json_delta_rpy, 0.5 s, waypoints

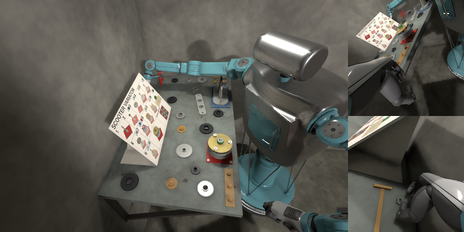R 610 -558 25, 0 0 -100, 89 46 0, 17, tips 16 25 106, 17 70 108, 6 43 75. L 373 350 44, 0 0 -100, -42 91 0, 14, tips 17 -27 106, 17 -68 108, 6 -44 74. Base. Camera 692 438 757, -18 -71 -69, -93 35 -12

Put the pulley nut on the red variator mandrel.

{"right": {"position": {"x": -0.7, "y": -0.8, "z": -27.6}, "thumb": {"thumb_x": 0.0, "thumb_y": -0.1, "thumb_z": 0.0}, "index": {"index_x": -0.1, "index_y": -0.1, "index_z": 0.7}, "middle": {"middle_x": -0.2, "middle_y": 0.0, "middle_z": 0.4}}, "left": {"thumb": {"thumb_x": -0.7, "thumb_y": 0.2, "thumb_z": 0.1}, "index": {"index_x": 0.0, "index_y": 0.2, "index_z": -0.1}, "middle": {"middle_x": 0.0, "middle_y": -0.2, "middle_z": -0.1}}, "base": {"forward": 0.0, "left": 0.1, "turn_left": 0.0}}
